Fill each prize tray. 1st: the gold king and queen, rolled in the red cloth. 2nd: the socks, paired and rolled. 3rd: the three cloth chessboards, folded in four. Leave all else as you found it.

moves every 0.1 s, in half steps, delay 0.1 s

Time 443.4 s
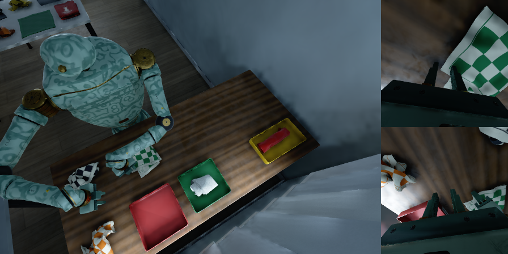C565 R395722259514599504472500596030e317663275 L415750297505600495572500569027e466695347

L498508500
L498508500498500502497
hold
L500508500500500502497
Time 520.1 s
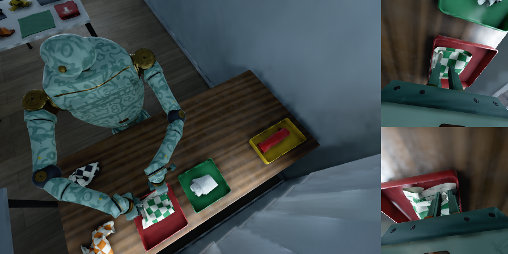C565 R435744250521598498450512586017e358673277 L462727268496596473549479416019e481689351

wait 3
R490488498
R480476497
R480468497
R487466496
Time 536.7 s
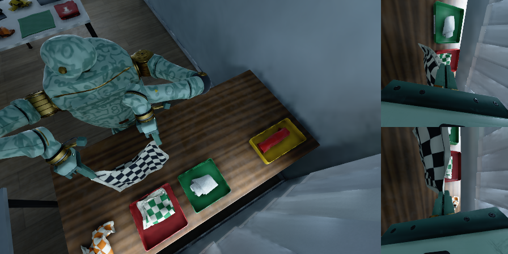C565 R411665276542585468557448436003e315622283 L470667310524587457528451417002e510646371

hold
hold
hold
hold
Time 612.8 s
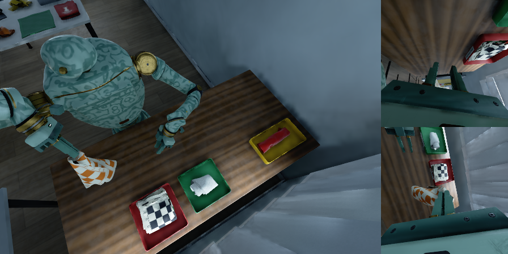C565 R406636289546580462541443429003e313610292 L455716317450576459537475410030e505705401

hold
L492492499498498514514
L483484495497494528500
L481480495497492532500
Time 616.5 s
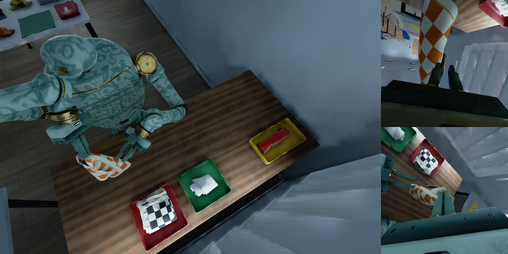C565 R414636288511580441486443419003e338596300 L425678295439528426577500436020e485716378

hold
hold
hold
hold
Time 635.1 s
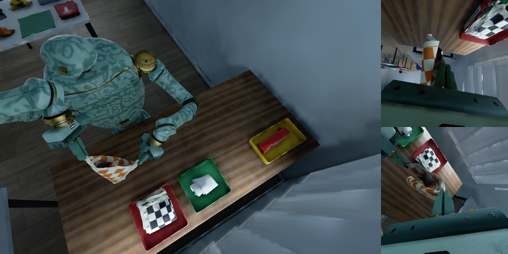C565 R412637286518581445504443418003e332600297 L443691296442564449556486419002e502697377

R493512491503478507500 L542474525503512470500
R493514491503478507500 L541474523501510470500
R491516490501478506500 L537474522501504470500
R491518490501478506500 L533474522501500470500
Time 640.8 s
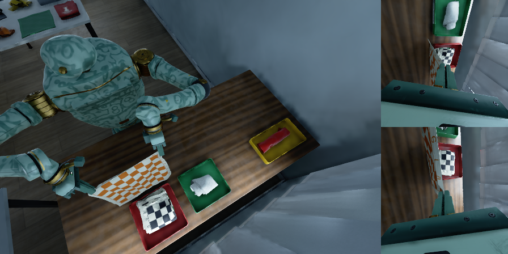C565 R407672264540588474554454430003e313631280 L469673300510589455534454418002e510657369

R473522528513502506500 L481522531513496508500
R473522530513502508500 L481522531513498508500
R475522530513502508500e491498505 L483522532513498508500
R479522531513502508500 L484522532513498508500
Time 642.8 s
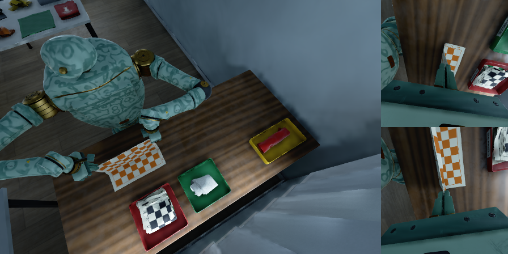C565 R389702292516598515554504416003e308642279 L451704328485599498545505411002e513666375

R484534524511502508500 L490534525511496506500
R484534524511502508500 L490534525513496506500
R484532522511502508500 L490532523511498506500
R489520514 L493520515508500503500
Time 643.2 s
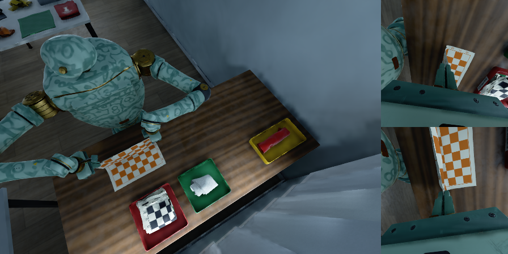C565 R386710297511597523553514416003e308645278 L448711333481598506547514413002e512672376

R495506505501500504500
hold
hold
hold
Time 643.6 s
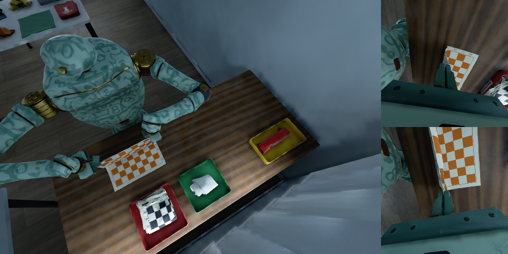C565 R386711298510596525552517416003e309647278 L448713334480598508546517413002e512674376

R496498501500500500500
hold
hold
hold
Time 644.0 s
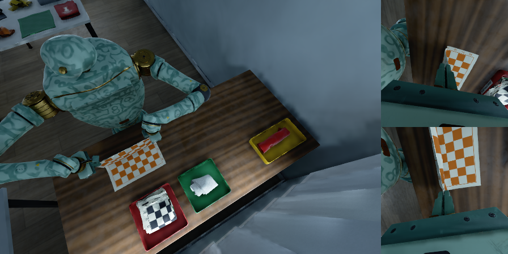C565 R385711298510596525552516416003e308647278 L448713334480598508546517413002e512674376

hold
hold
R499514492503500505500 L503514494504500503500
R503528482507500505500e515504492 L505528485507500505500
R504534476509500506500 L508534479509500506500
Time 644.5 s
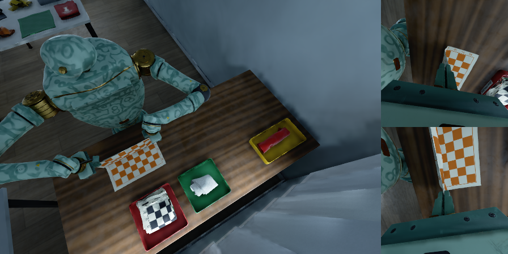C565 R385712297509596526552518416003e309647278 L448714333479597509546518413002e512675376

R504534476507500505500 L510534477508500503500
R504534476505500505500 L510532477506498503500
R506532475505500505500 L512532476506498503500
R509532473505498505500 L514532476506500503500
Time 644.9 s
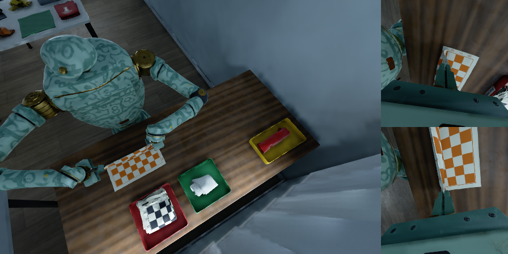C565 R387721291506594533551525418003e315651275 L449722328475596515546525415002e509681374

R509532473503500505500 L514532476506500501500
R508532475503500505500 L514532476504500501500
R508532475503500505500 L514532476504500503500
R509532473 L514534476504500503500e483526491
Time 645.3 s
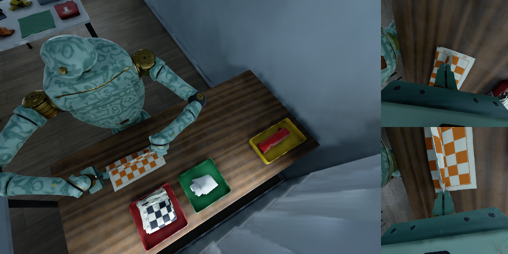C565 R389727287504593536551529419003e319653274 L452728323473595519545529416002e507684372

R509534473502502502500 L516532476504498501500
R510532475502504502500 L516532476
R510532475501504504500 L516532476502498498500
R510532475501502504500 L516534476502498500500
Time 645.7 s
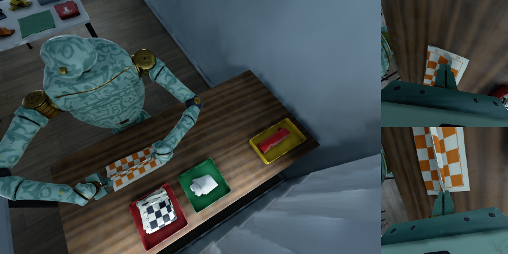C565 R392734281503592538549532419003e324657272 L454735317472594521545532417002e503688370

R510534475501502504500 L518534477502498500500
R510534475 L518534479502498498500
R508532479 L515532482500496498500
R504520488 L510522491
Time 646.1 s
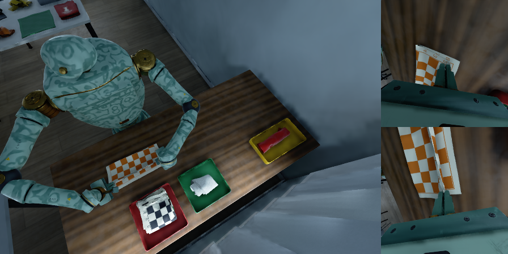C565 R395741276501592540547534419003e330661272 L457743312471593523546534418002e499691367

R499506496
hold
hold
L504500501
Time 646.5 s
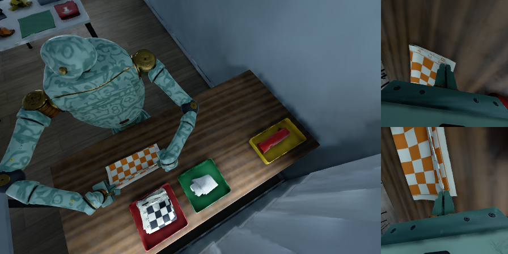C565 R396744274502592539547534419003e332663272 L458745311471593522547534418002e498693367

R498500500 L506500501
R500504500502500502500 L511504494502500500500
R502510498504500503500 L516508487504500501500
R504512499504500503500 L519512483506500501500
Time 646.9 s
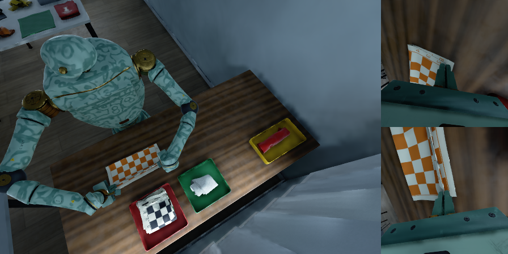C565 R396745274501591540547535419003e332663272 L459746309470593523547535419002e498693366

R502510498504500503500 L517512485
R500506498 L512506492502500500500
hold
hold
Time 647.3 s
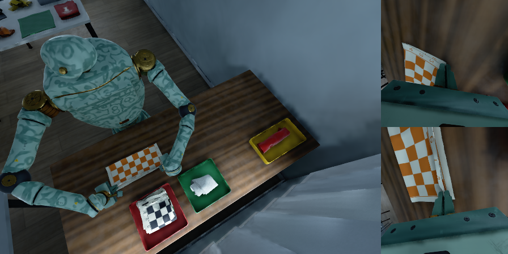C565 R397747274501591543547537420003e335665272 L461748307469592525546538420002e495693363

R498500502500500502500
R498500500500500502518 L506500501500498500518
R501498494 L509500495
R504498488 L510498491
R505498493 L503498492
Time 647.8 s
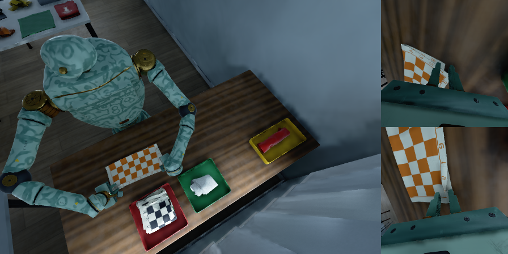C565 R398747273500591542546538420021e336665271 L462748306469592525547538420020e495692362

hold
hold
hold
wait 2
R504496488494500497500 L508494491495502495500
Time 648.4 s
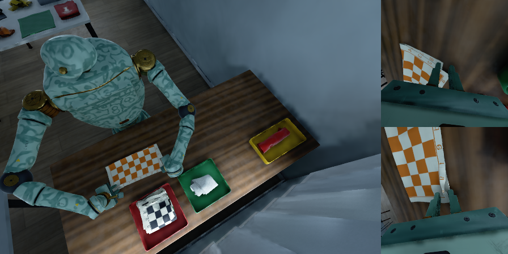C565 R398747272500591542546538420021e337665271 L463748305469592525547538420020e494692362

R510490477489500494500 L513490484491502490500
R510486475487500496500 L513486482489502490500
R510484477485502495500 L513484486488500490500
R507480481484504497500 L512480490486500489500
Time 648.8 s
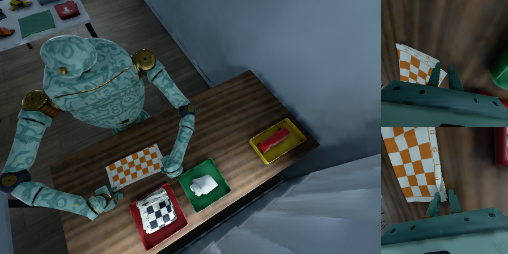C565 R400745268503594535547530417021e336663271 L465746302475595520548530417020e495691362

R507478485484504497500 L510478491488500488500
R504476488484506497500 L505474495490498488500
R503472494484508499500 L500472498490498488500
R502472498486508500500 L500472500490498488500
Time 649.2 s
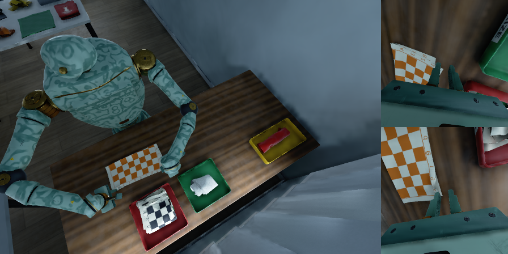C565 R401741265505597525545520413021e334660271 L467742300482598512550519416020e497689363

R502474500488508498500 L502474500491496490500
R500484500492504499500e494482501 L500484500
hold
R500498500 L500500502500500500500
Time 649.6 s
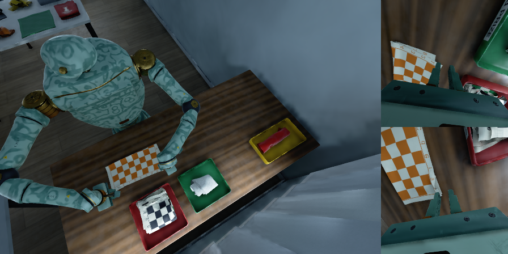C565 R401736265507598516540512409021e332656271 L467737300489599505553511416020e500687364

hold
hold
R500498502 B500499500
L500498500 B500492500
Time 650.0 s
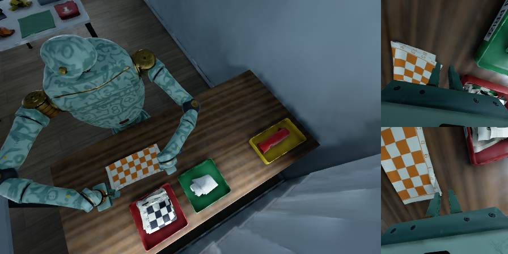C565 R402736264507598516541512409021e332655271 L467737300489599505553511416020e500687364

B499482501
B498476501
B498480500
hold
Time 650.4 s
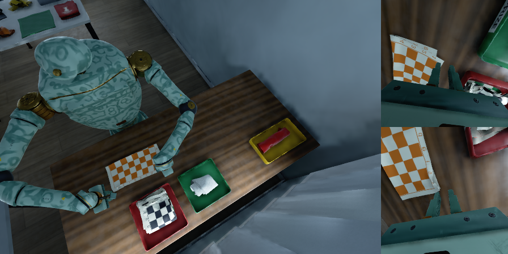C565 R396736262507598516541512409021e326655269 L461737297488599505553511416020e494687362

L506500503500500500500
hold
hold
hold
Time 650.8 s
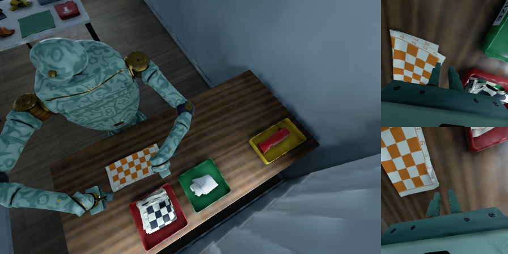C565 R395736261507598516541512409021e324655268 L460737296489599506553511416020e492686360

hold
L500500502
hold
hold
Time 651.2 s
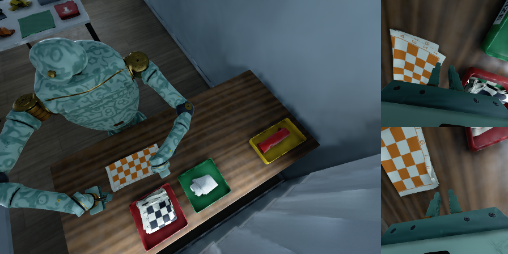C565 R394736261507598516541512409021e324655268 L459737296489599506553511416020e492687360

hold
R500494500497514504515 L476492512498486498515
R502490500495528505500 L450486522497470495500
R502490500495532507500 L439484524497464495500
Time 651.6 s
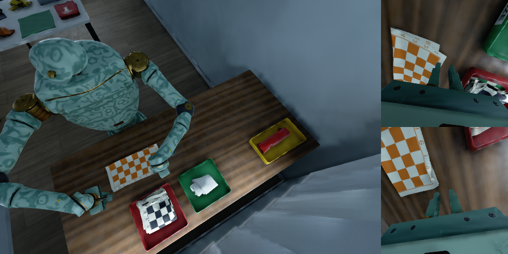C565 R394735260506599514534511407036e324654268 L456736298490599504559509420035e493686361

R502492500495532507500 L439484522496464497500
R502492500495532507500 L440488520496464497500
R502492500495532507500 L442490521497464495500
R502494502495532505500 L440490516497464495500
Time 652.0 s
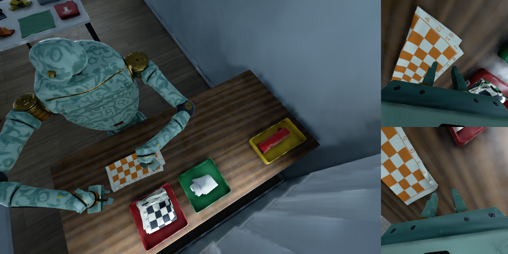C565 R395733260504599509510509401036e326653268 L443734302493600498579505439035e492683359

R502496502495532505500 L441492514496464497500
R502496502495534507500 L441494512496464497500
R504496503495534507500 L443496513498464498500
R504496503495532507500 L443500513498464498500e471494469
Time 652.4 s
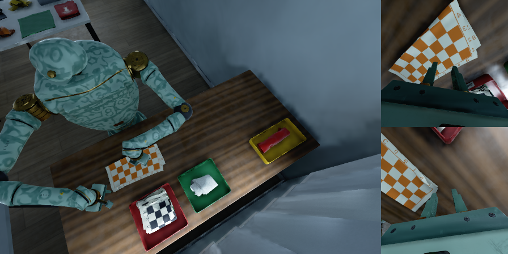C565 R395733261501600505484505401036e327652268 L430732305497600494592501462035e488680353

R502498502495532507500 L443500513498464500500e468498470
R501498504497532508500 L443502511498464500500
R503498505499532506500 L443502511500464500500
R503500507499532504500 L442504508500464500500
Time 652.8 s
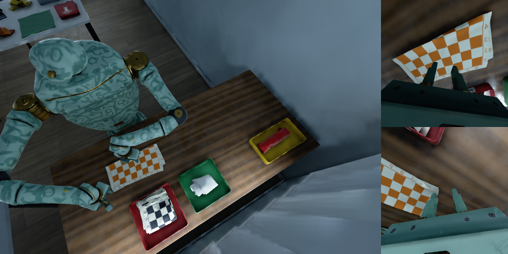C565 R396732261497600502461501408036e330652268 L418733308500600492599499488035e480679346

R501502508502532502500 L442506506498462502500
R500502510504534503500 L442506505498462502500
R500504510504534503500 L443508501498464500500
R500506512501534504500 L442508496498464500500e444500472
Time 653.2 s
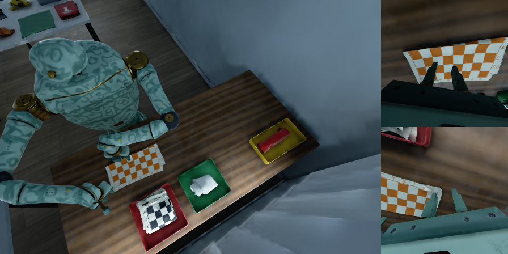C565 R396733263495600505439501421036e331654267 L405734309502600491599500516035e470677339

R497508516501532504500 L441510492498464502500
R499508520502532502500 L438514485498468502500
R498512524502532502500 L435520477500472500500
R494528537502528502500 L428530468500478500500
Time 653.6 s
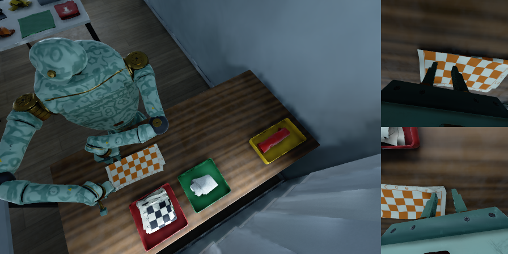C565 R396735266494600507423500436036e331655267 L394736307504599490592500538035e460677335

R490542549502524500500 L429536462498482502500
R492530535 L454524474498490502500
R496508513500504500500
hold
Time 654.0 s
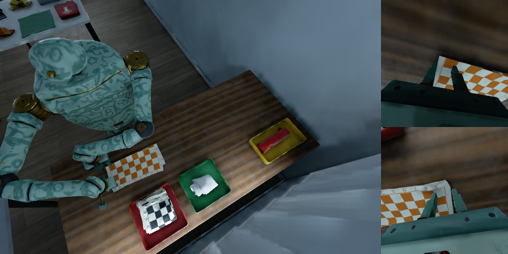C565 R394741274495599509414500450036e330660267 L380743300506599491586500550035e444680332

hold
R500500500
hold
R502504502500500500507 L500504500
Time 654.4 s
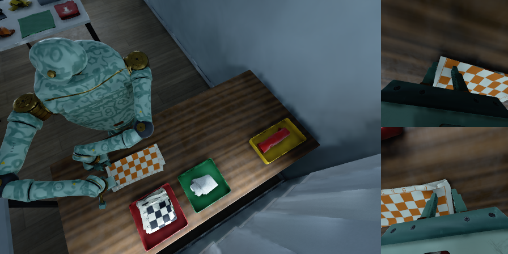C565 R394741274495599509413500450036e330660267 L381743300505599491587500550035e444680332

R500514502498500500500 L502514498502500500500
R500520502498500498500 L502522498
R500522502498500498500 L502522498504500501500
R500522502496500497500 L502522500
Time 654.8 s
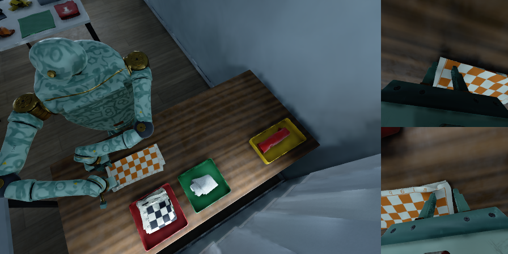C565 R395744274495600508413500450043e330662268 L381746299505600492587500550035e444682333

R500522502497500495500 L500522500504500501500
R500518502499500496500 L500518500504500499500
R500514500501500496500 L500514500503500496500
R500508500503500496500 L500508502
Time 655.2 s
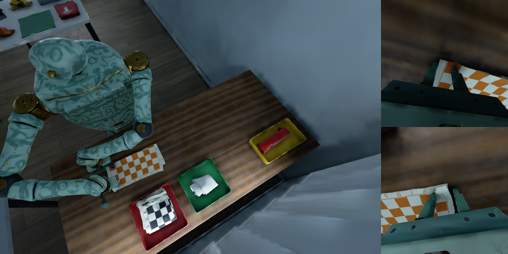C565 R395749274498600507414502450043e329665268 L381751299505600495587498550035e442685333

L500506502500500498500
hold
hold
R502504502500500498497 L500506500500500500497
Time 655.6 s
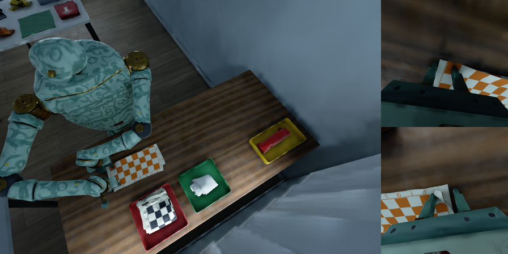C565 R395749274500600508414504450043e328665268 L381751299507600496587496550035e441685333

R504504503 L500506500502500498500
R502504502502500498497 L500506500502500498497
hold
R500504502500500500497 L502506502500500500497
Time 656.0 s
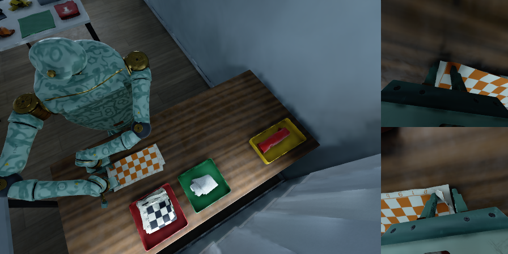C565 R395749274501600508414506450038e328666268 L381751299508600497587495550030e441685333

hold
R500504502502500500497 L502506502500500498497
hold
R500504502500500500497 L502506500500500500497
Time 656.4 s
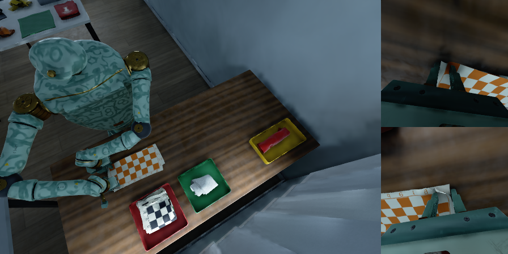C565 R395750274501600508414505450033e328666268 L381751299508600497587495550025e440685333

hold
R500504500500500500497 L502506500500500500497
hold
R498502500502500502497 L500506500498500500497
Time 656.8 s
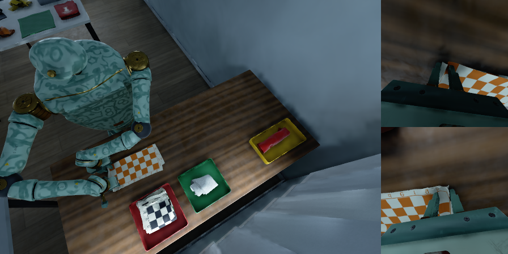C565 R395750275502600508414506450027e328666268 L381751299508600497587495550020e441685333

R498502500502500502493 L500506500498500500493
R498504500500500500493
R498504500500500500493 L498506500500498500495
hold
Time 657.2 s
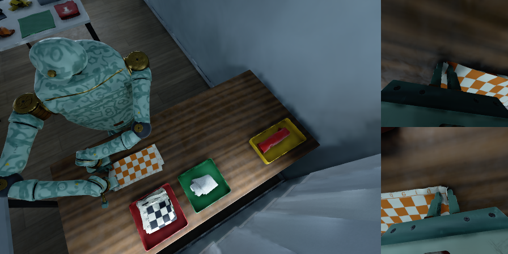C565 R396749275502600509414506450014e328666268 L381751299508600497587494550010e440684333

R496504499500500502495 L500506500500500502497
hold
R496504499500500502497
R498502500 L500504500
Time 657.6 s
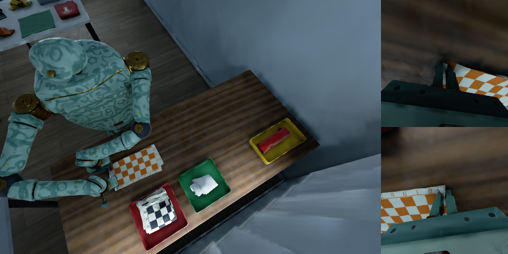C565 R395749275502600508414506450010e328666268 L381751299508600497587495550008e441684333

R500492500502500502497 L502494502498500500497
R502478502501500504500 L504480503e512496500
R506470503e511474498 L506470503496500501500
R505468505499500504500 L505468505496500501497
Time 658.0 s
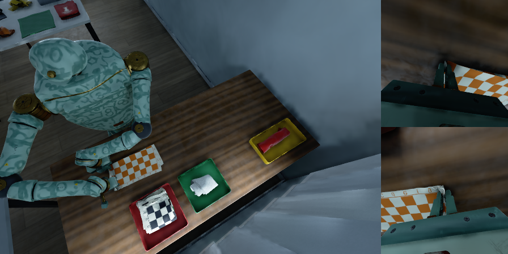C565 R396748275500600509414505450009e328665268 L381749299508600496587495550005e442684333

R505468505499500504500 L505468505496500501500
R507470505501500504500 L505470505498500502500
R510470504 L507470505498500502504
R508470503499500504500 L507472505498500502500
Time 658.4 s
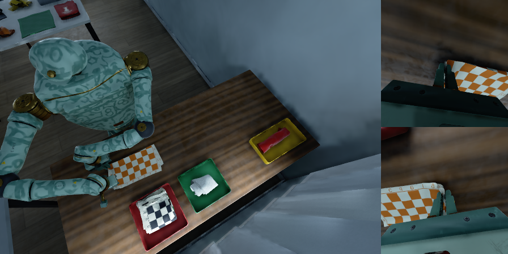C565 R397740276497600509413502450009e331659267 L383741300507600493587498550004e446679332

R507470505 L507470505
R507472505500500502500 L507472505500500502500
R504482503 L503482505
hold
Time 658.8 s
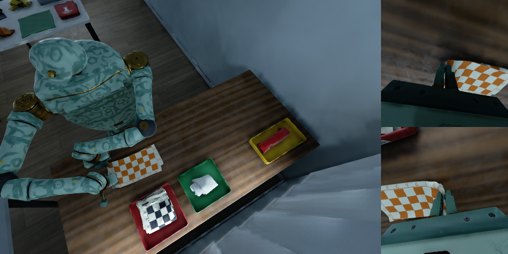C565 R399734276495600509413500450009e333656267 L385735301505599491587500550005e449676332

hold
hold
hold
hold
R506482503500500502500 L505484505498500502500
